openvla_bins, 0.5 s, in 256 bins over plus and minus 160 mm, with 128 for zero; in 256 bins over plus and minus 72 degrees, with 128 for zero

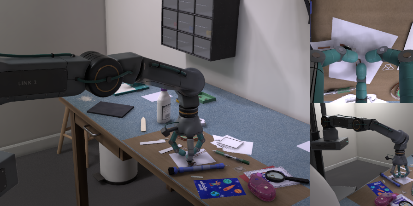R 107 172 1329, 2 92 39, -8 -39 92, 15, tips 0 -15 133, 14 8 133, -13 8 133. Camera 651, 1 -93 -37

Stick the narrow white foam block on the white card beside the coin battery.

115 93 103 133 131 120 90 128 114 130 143 136 133 113 137 134
